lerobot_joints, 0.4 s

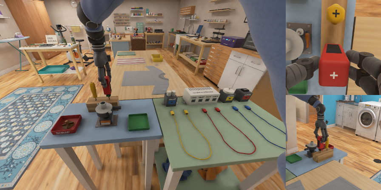R joints 144 -8 -137 90 -32 52 -169, 750 183 197, 2 1 -100, 100 4 2, 39, tips 0 -31 175, 15 30 178, -15 30 178. Torso joints 526. Base. Camera 144 -6 502, 83 -4 -56, -5 -100 0
{"j1.pos": 144.3, "j2.pos": -8.3, "j3.pos": -137.1, "j4.pos": 89.9, "j5.pos": -31.9, "j6.pos": 51.9, "j7.pos": -168.7, "grip.pos": 25, "thumb_x.pos": 0.0, "thumb_y.pos": -31.5, "thumb_z.pos": 175.4, "index_x.pos": 15.2, "index_y.pos": 29.7, "index_z.pos": 178.3, "middle_x.pos": -15.2, "middle_y.pos": 29.9, "middle_z.pos": 178.2, "t1.pos": 526.4, "forward.pos": 0.0, "left.pos": 0.0, "turn_left.pos": 0.0}

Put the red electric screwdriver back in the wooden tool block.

{"j1.pos": 144.3, "j2.pos": -8.3, "j3.pos": -137.0, "j4.pos": 90.1, "j5.pos": -31.9, "j6.pos": 51.7, "j7.pos": -168.6, "grip.pos": 37, "thumb_x.pos": 0.0, "thumb_y.pos": -40.5, "thumb_z.pos": 176.3, "index_x.pos": 15.2, "index_y.pos": 38.8, "index_z.pos": 178.3, "middle_x.pos": -15.2, "middle_y.pos": 39.2, "middle_z.pos": 178.1, "t1.pos": 526.3, "forward.pos": 0.0, "left.pos": -0.2, "turn_left.pos": 0.0}
